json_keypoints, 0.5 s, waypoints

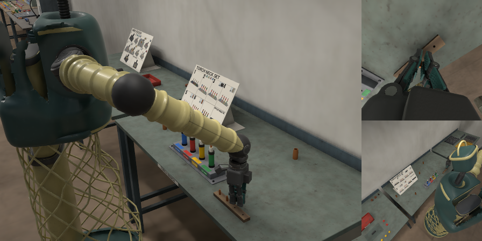R 619 -537 55, 0 0 -100, -65 -76 0, 8. Base. Camera 252 -1682 957, 13 89 -43, 98 -17 -5
{"arm": {"points": [618.9, -536.8, 175.2, 628.2, -526.3, 55.2, 609.7, -547.7, 55.2]}, "base": [0.0, 0.0, 0.000]}

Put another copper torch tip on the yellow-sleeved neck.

{"arm": {"points": [606.4, -413.2, 280.8, 607.0, -403.4, 160.7, 603.7, -423.5, 160.8]}}
